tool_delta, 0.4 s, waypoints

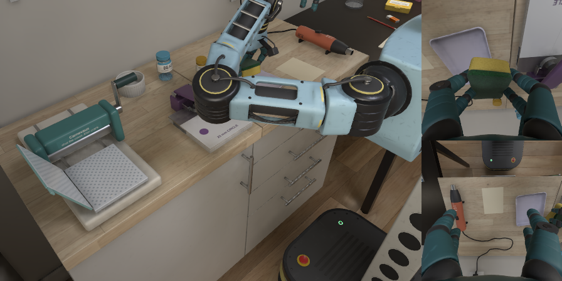R 311 418 1026, 0 100 0, -75 0 -66, 112, tips 19 -66 131, 19 66 131, -19 66 131, -19 -66 131. L 81 549 893, -17 96 21, -81 -1 -59, 48, tips 19 31 132, 19 -33 131, -19 -35 131, -19 29 132. Camera 668, -2 69 73, 100 3 0

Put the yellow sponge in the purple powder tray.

R500499500500500500500i500500500m500500500 L494434544502499506485t500496500i500505499m500505500r500496500
